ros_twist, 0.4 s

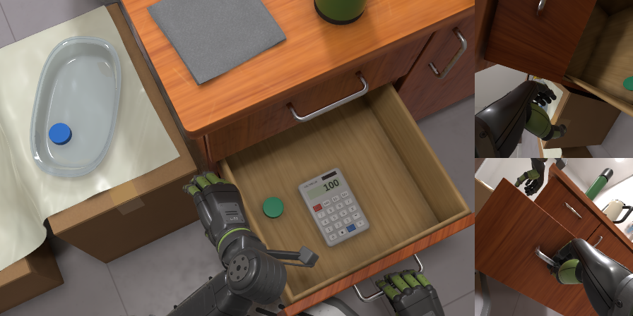R 286 -100 401, 45 46 -76, 53 55 65, 0, tips 14 48 122, 21 52 125, 4 48 124, -13 47 121, -28 58 109. L 288 244 534, -3 44 -90, -91 -39 -16, 57, tips 15 -11 124, 21 -83 125, 4 -83 125, -12 -83 122, -28 -85 109. Camera 107 124 1485, 29 11 -95, 33 -94 -1

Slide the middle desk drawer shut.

right_twist: {linear: {x: 0.000, y: 0.000, z: 0.000}, angular: {x: 0.00, y: 0.00, z: 0.00}}
right_gripper: {position: 0.000}
right_thumb: {thumb_x: 0.000, thumb_y: 0.000, thumb_z: 0.000}
right_index: {index_x: 0.000, index_y: 0.000, index_z: 0.000}
right_middle: {middle_x: 0.000, middle_y: 0.000, middle_z: 0.000}
right_ring: {ring_x: 0.001, ring_y: 0.003, ring_z: 0.004}
right_little: {little_x: 0.000, little_y: 0.000, little_z: 0.000}
left_twist: {linear: {x: -0.009, y: 0.011, z: 0.006}, angular: {x: 0.04, y: 0.00, z: 0.02}}
left_gripper: {position: 0.057}
left_thumb: {thumb_x: 0.000, thumb_y: 0.000, thumb_z: 0.000}
left_index: {index_x: 0.000, index_y: 0.000, index_z: 0.000}
left_middle: {middle_x: 0.000, middle_y: 0.000, middle_z: 0.000}
left_ring: {ring_x: 0.000, ring_y: 0.000, ring_z: 0.000}
left_little: {little_x: 0.000, little_y: 0.000, little_z: 0.000}
